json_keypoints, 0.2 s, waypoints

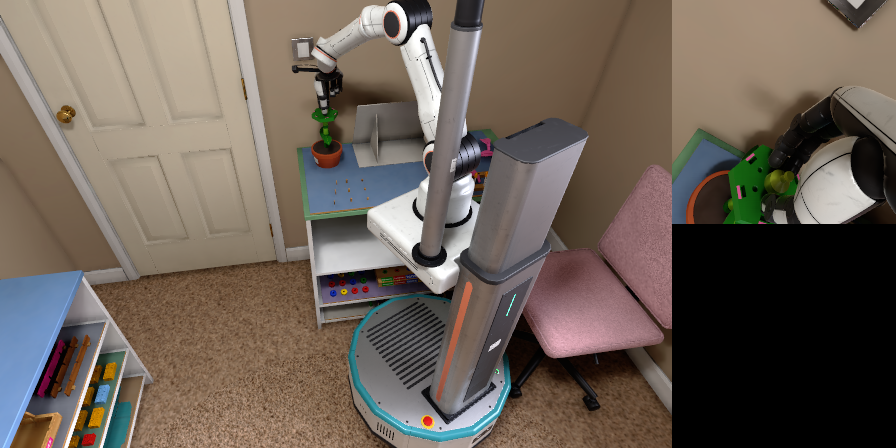R 762 -19 1017, -1 0 -100, 87 -49 -1, 29, tips 21 41 177, 34 91 178, 9 92 178, -14 57 94, -31 56 84. Base. Camera -574 730 1766, 64 -37 -67, -53 -85 -4
{"arm": {"points": [763.5, -18.1, 1137.0, 740.3, -6.6, 1017.2, 783.5, -30.6, 1016.8], "thumb": [21.3, 40.9, 176.9], "index": [33.8, 91.5, 177.8], "middle": [9.4, 91.8, 178.1], "ring": [-13.8, 56.7, 93.8], "little": [-30.6, 55.9, 84.3]}, "base": [0.0, 0.0, 0.000]}

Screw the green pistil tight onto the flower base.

{"arm": {"points": [762.7, -19.4, 1137.7, 738.2, -11.5, 1017.9, 785.4, -26.3, 1017.5], "thumb": [21.4, 40.3, 177.0], "index": [33.8, 91.1, 177.8], "ring": [-13.9, 57.5, 93.3], "little": [-30.0, 55.8, 84.2]}, "base": [0.1, 0.0, 0.000]}
